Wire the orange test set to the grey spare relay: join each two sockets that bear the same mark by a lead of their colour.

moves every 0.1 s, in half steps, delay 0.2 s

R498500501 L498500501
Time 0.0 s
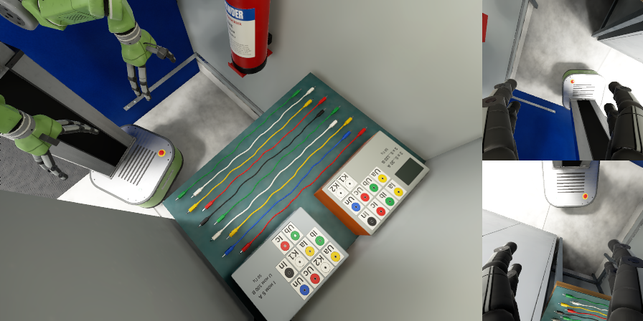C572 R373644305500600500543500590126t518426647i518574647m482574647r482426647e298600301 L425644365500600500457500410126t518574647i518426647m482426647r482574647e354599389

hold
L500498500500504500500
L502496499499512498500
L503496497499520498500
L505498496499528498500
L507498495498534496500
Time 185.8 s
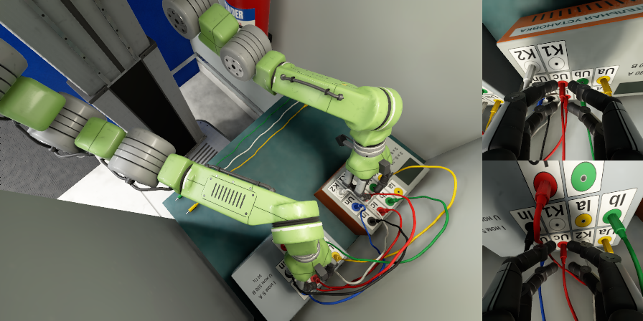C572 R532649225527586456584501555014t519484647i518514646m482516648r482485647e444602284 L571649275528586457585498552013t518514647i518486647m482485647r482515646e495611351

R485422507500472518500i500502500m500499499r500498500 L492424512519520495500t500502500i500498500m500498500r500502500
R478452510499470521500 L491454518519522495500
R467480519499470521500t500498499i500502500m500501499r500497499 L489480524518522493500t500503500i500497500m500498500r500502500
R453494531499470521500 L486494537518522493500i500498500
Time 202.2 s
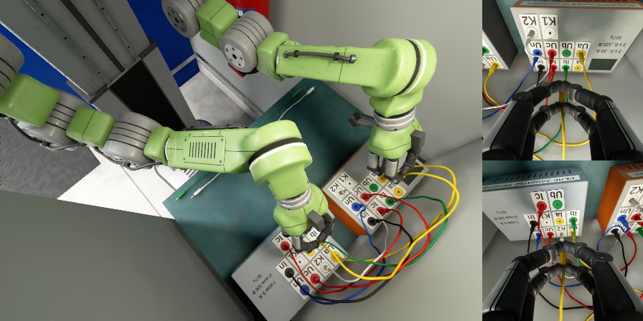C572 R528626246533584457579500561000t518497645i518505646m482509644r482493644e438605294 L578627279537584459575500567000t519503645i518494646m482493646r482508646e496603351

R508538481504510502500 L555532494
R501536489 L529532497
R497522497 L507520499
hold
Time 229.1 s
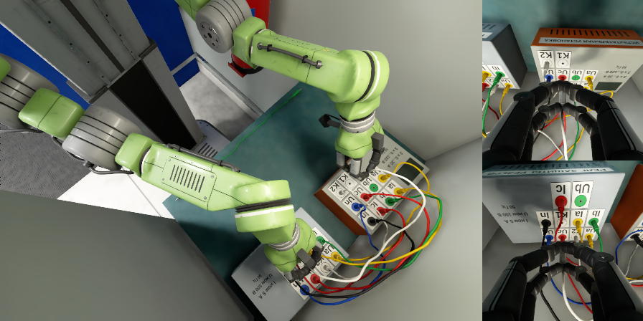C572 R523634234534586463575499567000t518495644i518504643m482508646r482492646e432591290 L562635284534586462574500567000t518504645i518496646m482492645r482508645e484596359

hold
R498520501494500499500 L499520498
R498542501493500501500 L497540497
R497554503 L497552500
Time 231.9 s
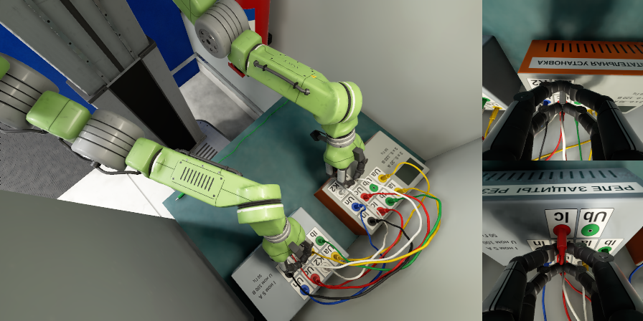C572 R523654234535584459575502567000t518495644i518504643m482508646r482492646e430598291 L562655284535585461575500567000t518504645i518496646m482492644r482508645e483602360

hold
L498498501500500500500
hold
hold
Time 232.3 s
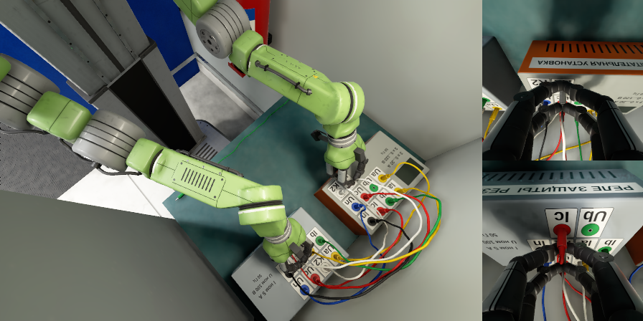C572 R523654234535585459574502567000t518495644i518504643m482508646r482492646e431598291 L562654284534585461575500567000t518504645i518496646m482492645r482508645e483602360

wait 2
Rt500529479i500461467m500456463r500544462 Lt500469477i500544460m500542466r500458466
Rt500513492i500480488m500475485r500525485 Lt500487491i500523484m500523487r500476487
Rt500495501i500504501m500500499r500500499 Lt500505500i500497498m500499500r500499500
Rt500491502i500511503m500507501r500493501 Lt500510502i500490501m500493502r500506502
Rt500490503m500508501r500492501 Lm500492502r500508502
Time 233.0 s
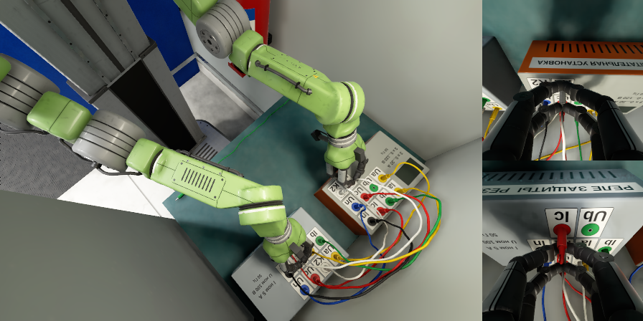C572 R523654234535585459574502567000t518494644i518504644m482508646r482492646e430598291 L562654284534585461575500567000t518505645i518496646m482492645r482508645e483602360

Rt500491502m500507501r500492501 Lm500493502r500508502
R498500501t501493502m500503500r500497500 Lm500497501r500504501
R498496501t501498500 Lm500500501r500501500
R498478501500498500500t500502500m500499500r500501500 L496482501503502500500i500499500m500501500r500499500
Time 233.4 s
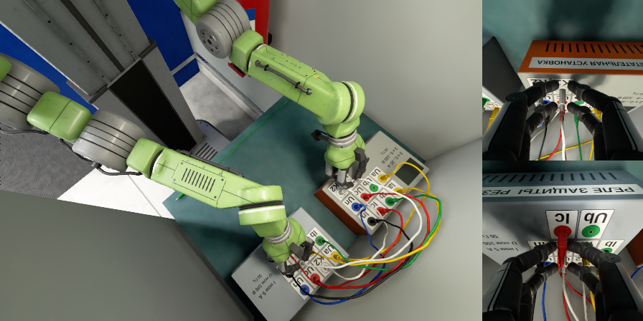C572 R523655234534585459575502567014t518484647i518514646m482516647r482485647e430598291 L562654284534585461575500567012t518514647i518486647m482485647r482516647e483602360

R498454501500496503500t500501499m500501500 L495458504
R497428503499492506500t500505498i500495498m500495498r500506498 L497430505507506499500
R493408503499488508500t500501500i500501500m500501500r500499500 L497410505510512500500
R490406503500484513500 L497402505513518497500t500501500i500499500m500499500
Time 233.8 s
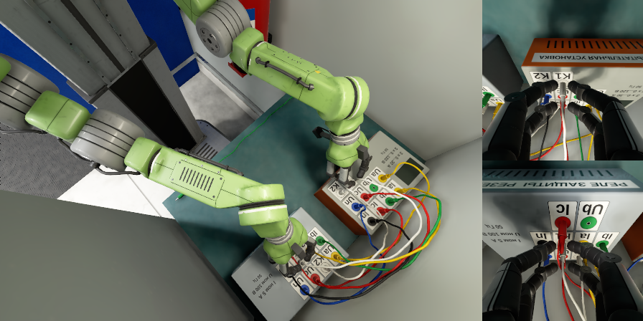C572 R523648234534585460573503568015t519484646i518514646m482516646r482485647e431596291 L561649284534586462575499566013t518515647i518485647m482485647r482515647e483601360

R488414504500478518500t500497501i500505501r500496501 L495410509517524496500
R482440507500474523500i500503501m500502501 L494438515520528496500t500502500i500498500m500498500r500502500
R475470510499472524500 L496470521523530497500t501500500i500499500m500500499r500500499
R466490515498472523500t500498500i500502500m500502500r500497500 L498492530522530495500t500503500i500497500m500497500r500503500
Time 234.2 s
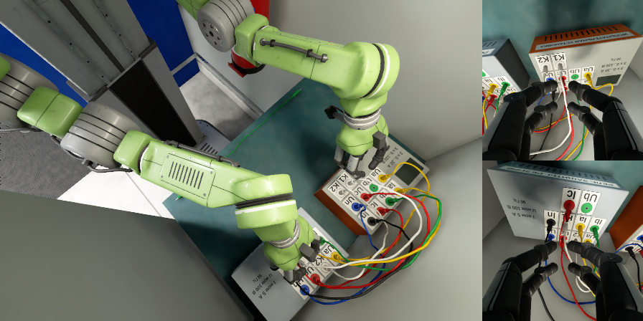C572 R521630235530588464562510578016t519484647i518516646m482516646r482484646e432590290 L561630286531589467584491553014t518515647i518485647m482485647r482515647e486594358

R457498520496474521500t500499500i500501500m500501500r500498500 L502496537521530494500t500500499i500499500m500499500r500501500
R449500526496474521500t500497500i500503500m500503500r500497500 L500498544522530492500t500504499i500496499m500496500r500504500
R445500527495474522500t500499500i500501500m500501500r500499500 L499498547522528492500t500501500i500499500m500499500r500501500
R443502528496472524500t500497500i500503500m500504500r500497500 L499500547522528492500t500504500i500496500m500496500r500504500
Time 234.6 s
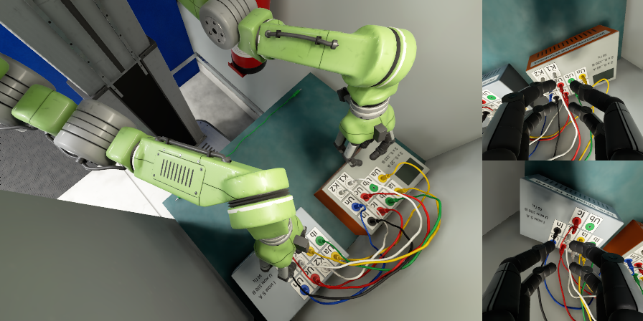C572 R513628239522592467543521588019t519482647i518517647m482517647r482482646e431588290 L561628293528593475593480531018t518517647i518483647m482483647r482517647e487591357

R440502528496472524500t500499500i500501500m500501500r500499500 L499502547522528492500t500502500i500498500m500498500r500502500
R441502529493472523500t500498500i500503500m500503500r500497500 L499502547522526492500t500503500i500497500m500497500r500503500
R443504528493474523500 L498504545521524491500
R445508527493474526500 L497504541518522491500
